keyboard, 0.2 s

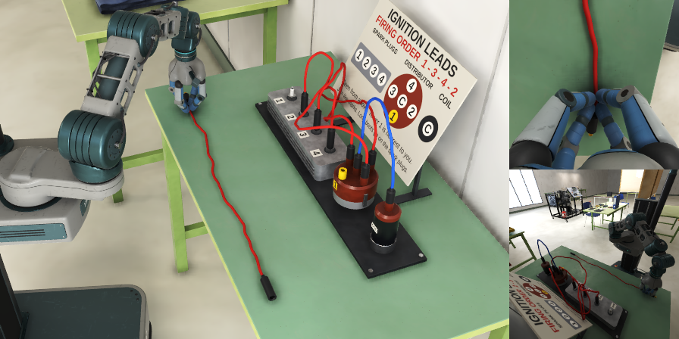R -186 1185 1656, 0 100 0, -90 0 43, 5, tips 0 -10 158, 16 0 159, 0 14 159, -11 0 158. Base. Camera 1204, 0 65 76, 100 0 0

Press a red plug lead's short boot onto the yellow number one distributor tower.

> x5
